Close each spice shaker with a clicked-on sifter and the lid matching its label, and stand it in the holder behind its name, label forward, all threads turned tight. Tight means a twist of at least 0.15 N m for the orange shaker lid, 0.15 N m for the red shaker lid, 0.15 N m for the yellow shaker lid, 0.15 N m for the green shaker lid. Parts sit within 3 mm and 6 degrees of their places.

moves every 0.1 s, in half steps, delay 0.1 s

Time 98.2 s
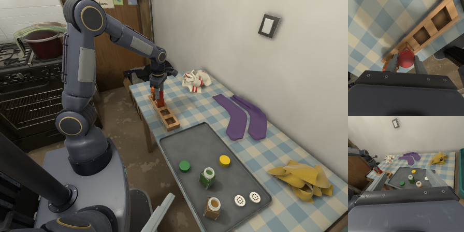C544 R512573267547528584581525447110e416527242 L481635429500600500456500410043e435530386

L498512499500612500500
L500512500500608500500
L500512500500608500500
L500512500500610500500
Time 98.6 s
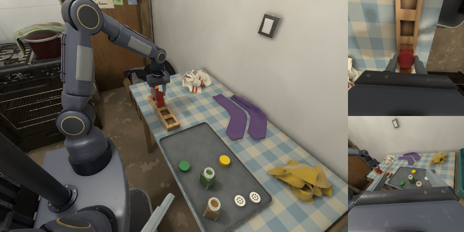C544 R512573267547528584581525447110e417527242 L481635429500600500405500469043e432531389

L500512500500610500500
L500512500500612500500
L500512500500608500500
L500512500500610500500
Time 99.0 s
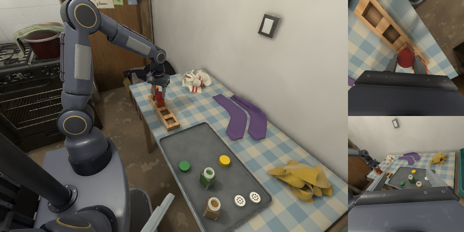C544 R512573267547528584581525447110e417528242 L481635429500600500411500545043e429532392

L500512500500612500500
L500512500500610500500
L500512500500610500500
L500512500500610500500
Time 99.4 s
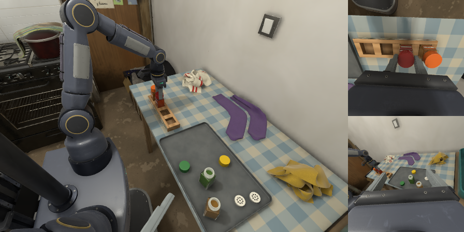C544 R512573267547528584581525447110e416528242 L481635429500600500470500595043e427532394

L500512500500610500500
L500512500500608500500
L501512498500608500500
L501512498500610500500
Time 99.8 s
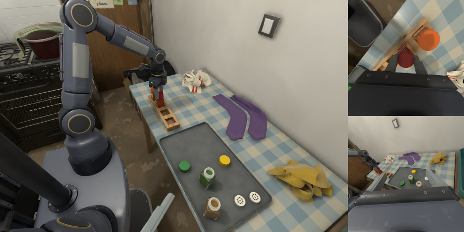C544 R512573267547528584581525447110e416528242 L481635430500600500547500588043e425533397

L501512498500610500500
L501512498500600500500
L501512498500586500500
L499512497500570500500
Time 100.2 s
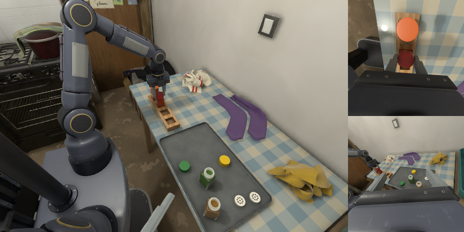C544 R512573267547528584581525447110e416528242 L481635430500600500594500533043e423534399

L498512499500550500500
L498512499500530500500
hold
hold
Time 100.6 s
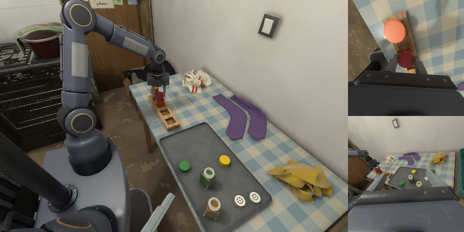C544 R512573267547528584581525447110e416528242 L481636430500600500600500504043e422535400

L498506499500502500510
L499500497500502500514
hold
hold
hold
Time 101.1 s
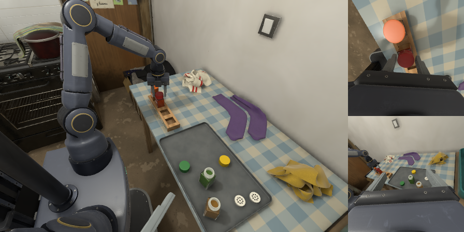C544 R513573268547528584581525447110e416528242 L481636430500600500600500504057e422535400

L498496499
L498484499
L504472493498494499500
L522462471495474497500
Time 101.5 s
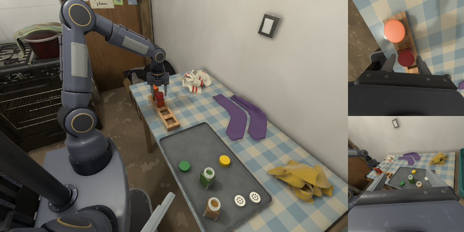C544 R513573268547528584581525447110e416528242 L481634430500600500600500504057e422534399

L541462446490452493500
L561476416483430493500
L576490397477412494500
L584498388473404497500
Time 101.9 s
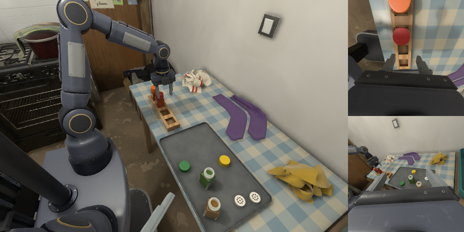C544 R512573268547528584581525447110e416528242 L491627416506599492590498543057e422533396

L585498386469402499500
L583498387466404504500
L584496388463404504500
L585496386460404509500
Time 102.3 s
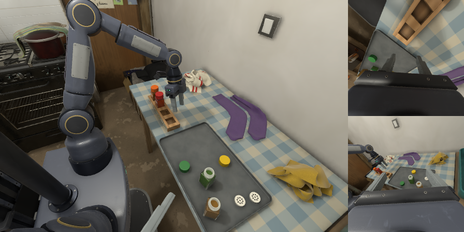C544 R513573268547528584581525447110e416528242 L509627393516596478541514590057e431533395

L584496388458406513493
L583496390457408517500
L583496390456410519500
L584496388452412521500
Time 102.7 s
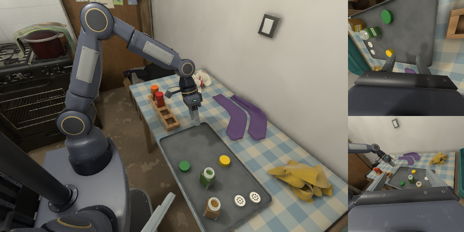C544 R513573268547528584581525447110e416528242 L527627369526590464474543587050e442535390

L584496388450414524500
L584494392448418528500
L586494389444418530500
L584494392443424534500
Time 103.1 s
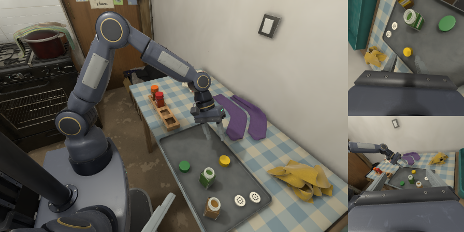C544 R513573267547528584581525447110e416528242 L546626345535580451424555535050e456539382

L582494391441426538500
L581494393441430538500
L580496397441434538500
L568508413446446534500
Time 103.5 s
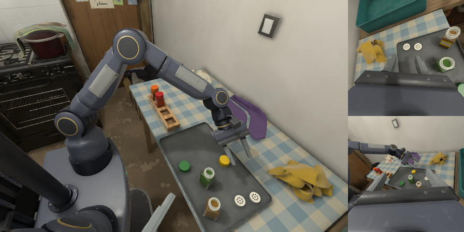C544 R513573267547528584581525447110e416528242 L563625321543568441410531470050e469546372

L554520430454456529500
L534520460472472517500
L519518479484486509500
hold
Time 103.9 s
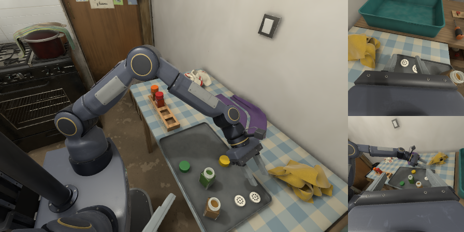C544 R513573267547528584581525447110e416528242 L573629308548559435419502442050e479555365

L502502501
L499498502500500500500
hold
hold
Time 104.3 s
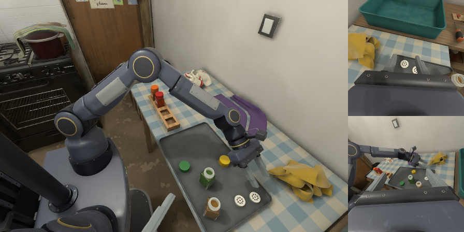C544 R513573267547528584581525447110e416528242 L574630308548559435419500441050e480556365

hold
hold
L496498502
hold
L496498502
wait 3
L499512497
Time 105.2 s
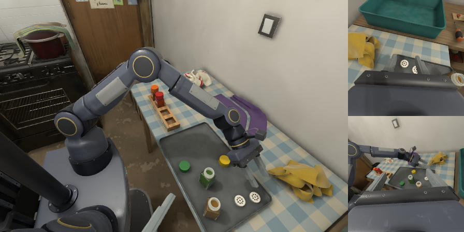C544 R513573267547528584581525447110e416528242 L574630308548559435419500441050e480556365

L503532495
L508564488
L513590484
L512592482
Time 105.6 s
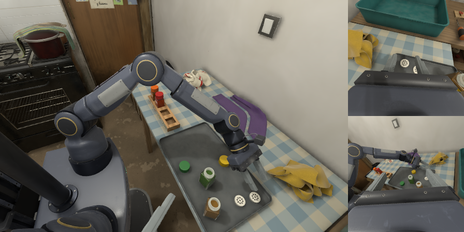C544 R513573267547528584581525447110e416528242 L575637307548559435419500441050e483561365

L510576485
L504548491
L501526496500498500460
L500506500500498500460
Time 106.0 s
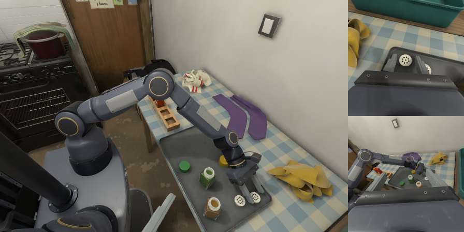C544 R513573267547528584581525447110e416528242 L577654303548559435419500441050e490573364

L499504502500500500460
L499500502501500498460
L497500501500500500490
L497500501500500500490
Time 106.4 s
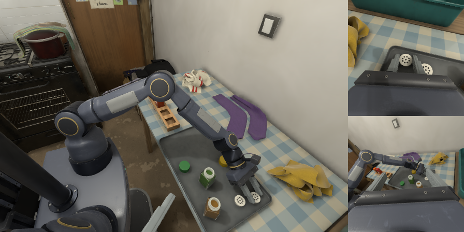C544 R513573267547528584581525447110e416528242 L578655303548559435420500441036e490574364

L497500501500500500490
hold
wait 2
L497492501
L495480504
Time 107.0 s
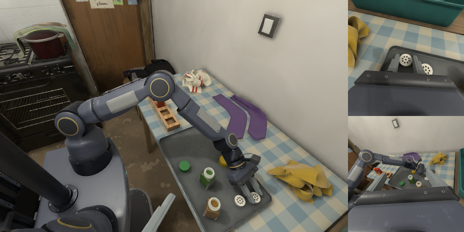C544 R513573267547528584581525447110e416528242 L577655303548559435420500440036e490574364

L482454509498502499500
L462430521497504498500
L437414537495506497500
L415414549493510496500
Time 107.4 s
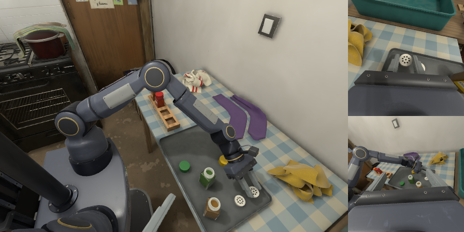C544 R513573267547528584581525447110e416528242 L572644306548558434419500442036e486567367

L402424553491510496500
L400436556491512496500
L397454557491512496500
L397474557492512494500
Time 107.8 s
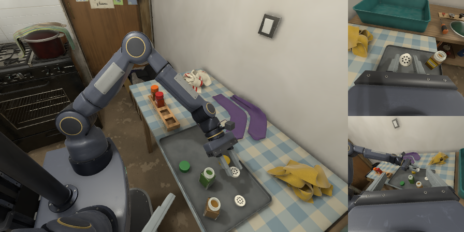C544 R513573267547528584581525447110e416528242 L553629318545552427415500447036e471553384

L401486554492510494500
L409494550492510494500
L426498539492508497500
L441498531494506498500
